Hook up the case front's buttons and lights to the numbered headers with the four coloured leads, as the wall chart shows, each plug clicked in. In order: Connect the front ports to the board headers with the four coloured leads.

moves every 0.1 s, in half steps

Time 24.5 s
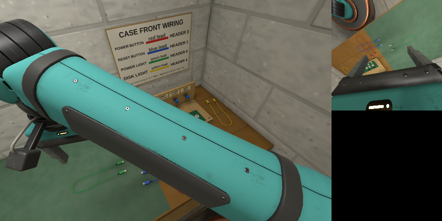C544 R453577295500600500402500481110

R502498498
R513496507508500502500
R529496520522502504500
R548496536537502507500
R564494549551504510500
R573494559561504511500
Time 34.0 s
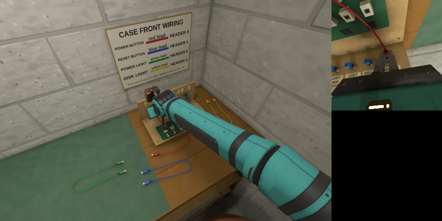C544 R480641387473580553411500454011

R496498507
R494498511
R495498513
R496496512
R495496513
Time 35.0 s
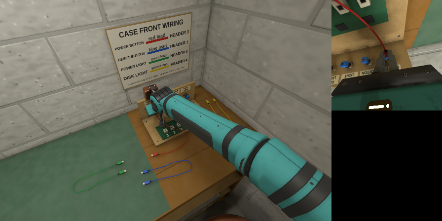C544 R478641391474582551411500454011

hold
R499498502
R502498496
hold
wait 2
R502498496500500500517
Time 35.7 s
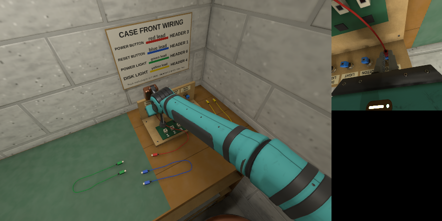C544 R478641390473581552411500454014

hold
hold
hold
R505492496
R515472476500502500500
R527450448500504500500
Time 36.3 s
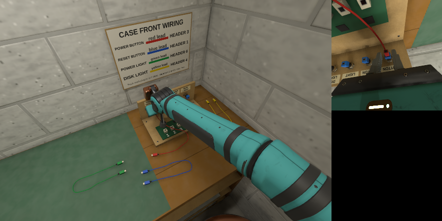C544 R479640389474581552411500454028

R542438418500506500500
R553436395500508500500
R562448381500510500500
R564458373498512499500
R567466368498512499500
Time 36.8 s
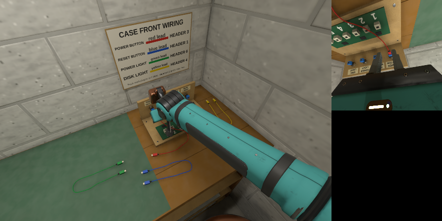C544 R488630369477581554409500460028

R567474366498512499500
R567480366498512499500
R565484369498512499500
R561486380498512499500
R553490394
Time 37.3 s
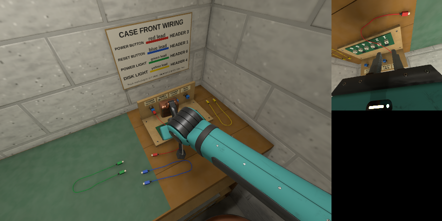C544 R500626345481581555406500467028

R537494426498506499500
R521496457
hold
hold
hold
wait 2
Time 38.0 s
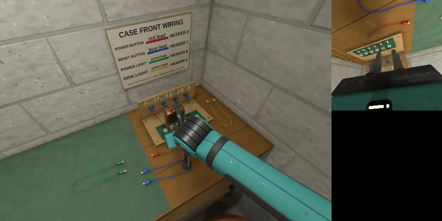C544 R504626338482582554405500469028

R494504498492512506500
R488512498484524511500
R480524498471538518500
R473532499462550524500
R469538499452560528500
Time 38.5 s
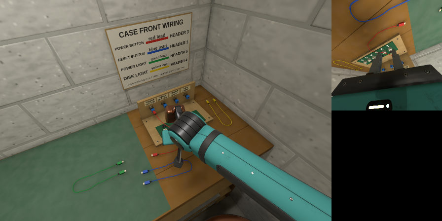C544 R501629338484588546401488488028

R464540498446568532500
R460542497443572534500
R458544497441574536500
R457544498440576536500
R456544497439576536500
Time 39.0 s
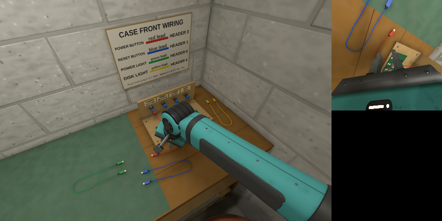C544 R493638338478596520413472541028

R454544499439576537500
R456542499441576537500
R456540500440576537500
R456538500441574537500
R459536503444570534500
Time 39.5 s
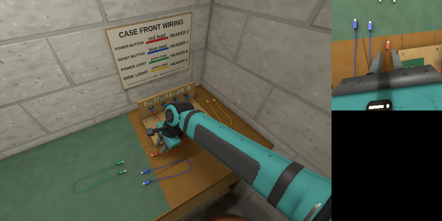C544 R485646338460592498452481585028

R463534502449564531500
R471530504458556526500
R478526502465546523500
R485514502476530516500
hold
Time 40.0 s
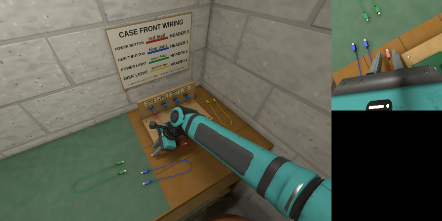C544 R480652339444583491483499599028

hold
R500498498
hold
hold
R502520498500502500500
R502540498
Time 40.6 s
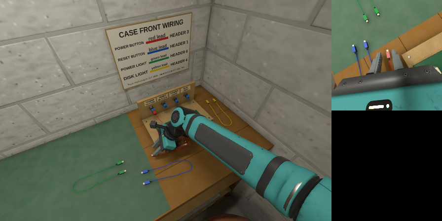C544 R479653339443582491485500599028

R502554498
R502550498
R502536498
hold
hold
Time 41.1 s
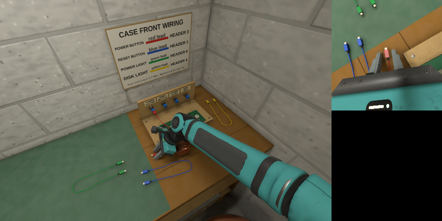C544 R480661339443582491486500599028

R500500498500500500472
R500498498
hold
hold
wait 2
R506472501504496499500
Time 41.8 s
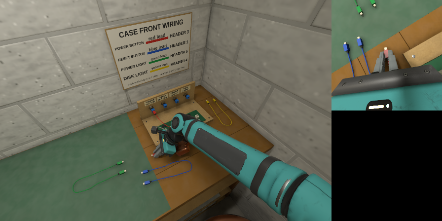C544 R480661339443582491486501599011

R511448506509492495500
R517434511520484491500
R523438518531474485500
R532446526545462477500
R542448535555452473500
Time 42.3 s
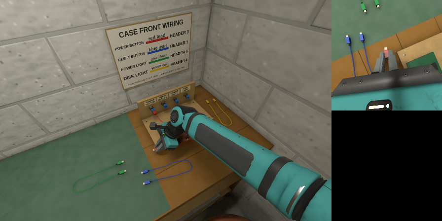C544 R483651342451587498471486595011

R552450545563444467500
R560454553568440464500
R565460560572436462500
R569464565573436461500
R570468567575434463500
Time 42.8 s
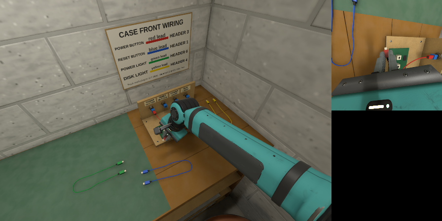C544 R494643353468592521432462563011

R570472569574436463500
R570474570575434462500
R568476571576436463500
R565480572575434462500
R559486572575436463500
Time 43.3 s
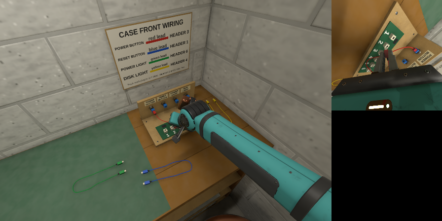C544 R506639366473582551407464509011

R548498571573436464500
R532512567571440465500
R516528553565444467500
R502536541558452472500
R494540527545462479500
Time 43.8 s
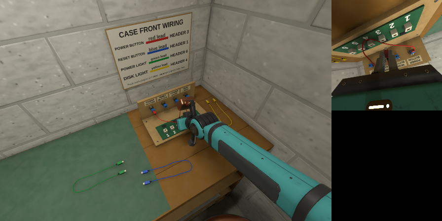C544 R511642377465562570408490463011

R496536518533474484500
R499526508519484491500
R501514503
hold
hold
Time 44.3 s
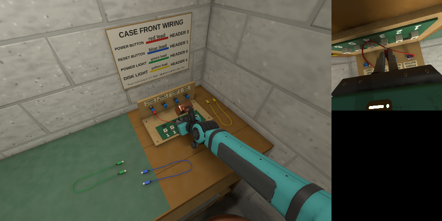C544 R510647379462556574411500454011

hold
hold
R499462502
R497430510
R489406535
R482414561
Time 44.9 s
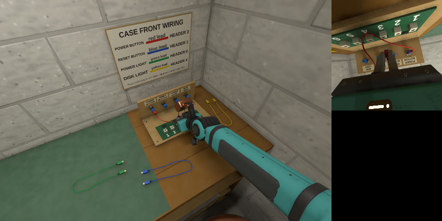C544 R510640380462556574411500454011

R475458582
R475506584
R481544567
R490556545
R498546521
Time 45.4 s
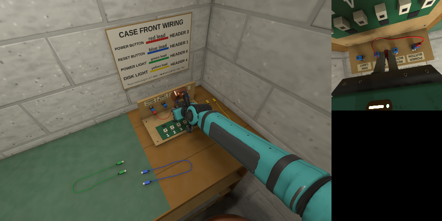C544 R506639394462556573411500454011

hold
hold
hold
hold
hold
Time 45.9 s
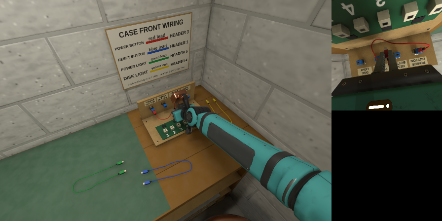C544 R506643395462556574411500454011

R509502471
R516506443
R521510421
R524514415
R520518427
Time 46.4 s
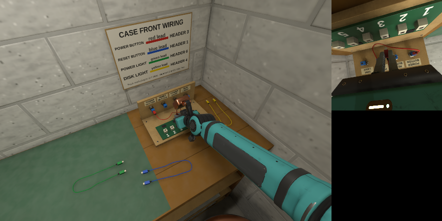C544 R509645385462556574411500454011

R516518443
R510512463
hold
hold
hold
hold
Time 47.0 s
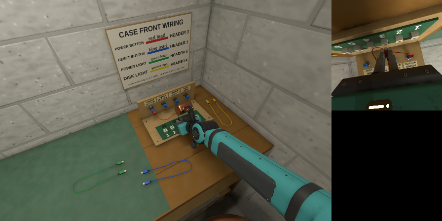C544 R510647379462556573411500454011

hold
hold
hold
R499496497
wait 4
R501502498
R501508498
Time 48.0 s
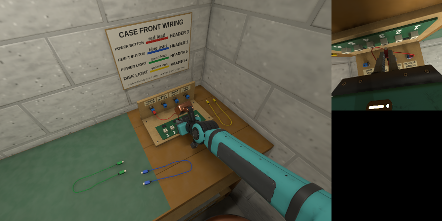C544 R510647379462556574411500454011

R503512499
R501514498
R501514498
R501514498
R501516498
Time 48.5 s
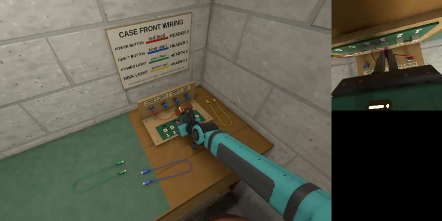C544 R510649379462556574411500454011

R501518498
R501518498
hold
hold
hold
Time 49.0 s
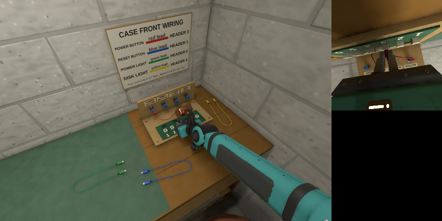C544 R510651379462555574411500454011

hold
R500502500
R500496500
R501494498
hold
hold
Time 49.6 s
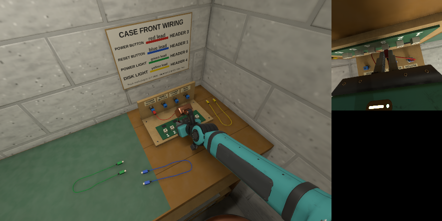C544 R510651379462556573411500454011

hold
R501494498502500501517
hold
hold
hold
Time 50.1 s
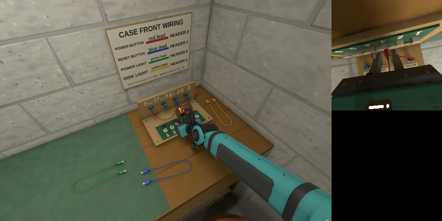C544 R510650379462556574411500454028

hold
hold
R504476479499496497500
R508452459497490496500
R504428437497476492500
R492414423496462491500
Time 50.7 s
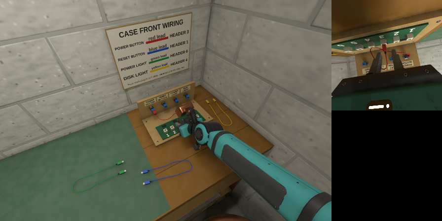C544 R511644373459557571414501449028

R469408413494446487500
R449404406494436484500
R428408398493430482500
R413420393492428482500
R402450389490426481500
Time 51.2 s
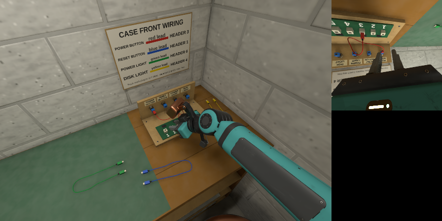C544 R500628356441566548441506419028

R396484386491426482500
R397524386491426482500
R401552389491426482500
R407576393491426482500
R415588398490428482500
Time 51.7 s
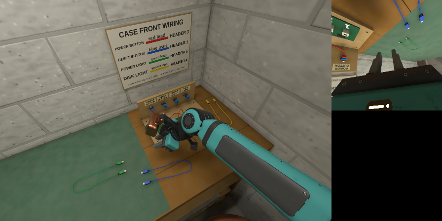C544 R482634336436575515485507401028

R423594403490430482500
R434592410490434483500
R447582423492444486500
R460568439493454489500
R476544460495470493500
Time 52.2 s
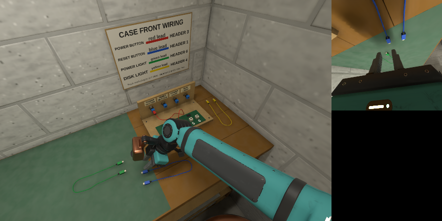C544 R470649321443581488523502403028

R488524477
hold
hold
hold
hold
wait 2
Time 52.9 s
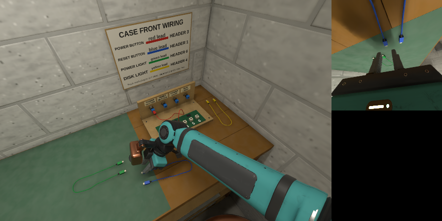C544 R469652319444582484528500404028

R501520498
R501542496
R501554496
R502552499
R502534499
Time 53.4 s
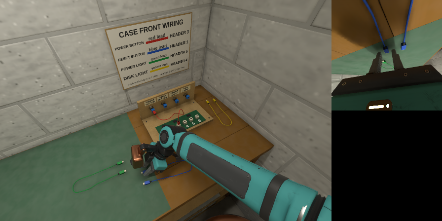C544 R469659319444582484528500404028

hold
hold
R501500498500500500472
R501498498
hold
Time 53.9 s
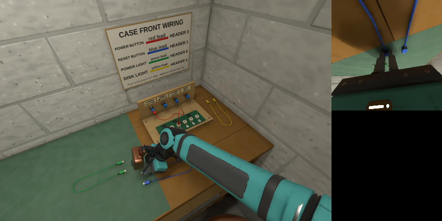C544 R469661319444582484528500404011

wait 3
R503466503500504500500
R507434510500510500500
R516404525500524500500
R524392542500538500500
R537394567500552500500
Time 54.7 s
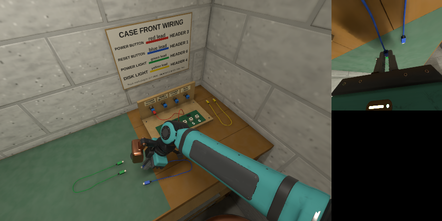C544 R471650322443582489519500402011

R550402589502560500500
R561418606502564500500
R571434621502566500500
R575452629502566500500
R579464633502566500500
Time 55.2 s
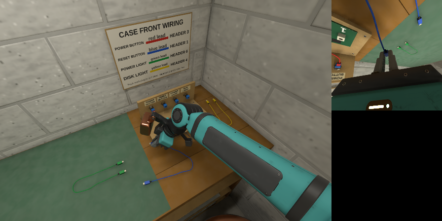C544 R481635341443582511479499402011

R580476637502566500500
R579482639502566499500
R577490642502568499500
R571496643502568499500
R558508645503568501500
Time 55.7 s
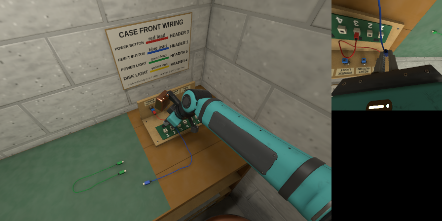C544 R496632367453582534441499419011

R540524642503566500500
R514538628503560500500
R491548611503554500500
R479544586503542500500
R475532566503532500500
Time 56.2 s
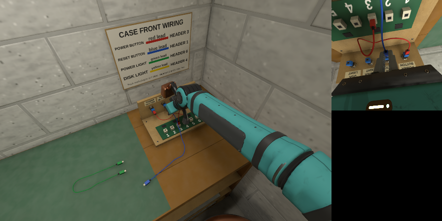C544 R499638391469581549415499447011

R482518541
hold
hold
hold
hold
hold
